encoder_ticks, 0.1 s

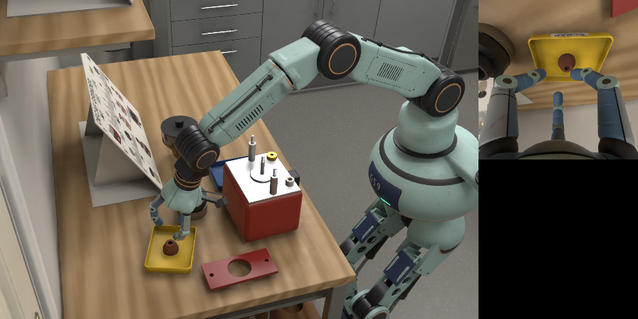R joints -5 48 67 -16 46 -19, 665 10 76, 21 -17 -96, 83 55 9, 45, tips 0 -31 146, 26 16 146, -27 15 147. Torso joints 262. Base. Camera 895 928 1002, -31 -73 -61, -92 38 2
1996,2598,2807,1871,2569,1835,45,0,-31,146,26,16,146,-27,15,147,262,0,0,2048

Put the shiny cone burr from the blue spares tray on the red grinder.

2046,2539,2877,1918,2567,1729,45,0,-31,146,26,16,147,-27,15,147,262,0,0,2048
